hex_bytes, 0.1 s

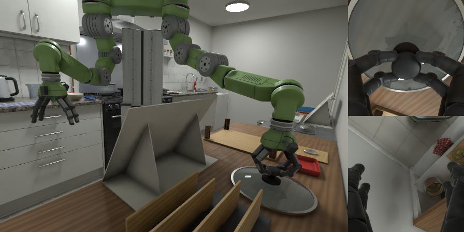R -461 190 675, 0 100 0, 100 0 -2, 126, tips 18 -74 147, 18 74 147, -18 74 147, -18 -74 147. L 329 292 508, 0 100 0, -99 0 15, 23, tips 18 20 129, 18 -19 129, -18 -18 129, -18 18 129. Base. Camera 1192, 1 22 97, 100 -4 0

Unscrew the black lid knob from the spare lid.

8008008008008008000008008008008008008008008008008008008007FF80280D80080157EF02800800800800800800800800800800800800800800800
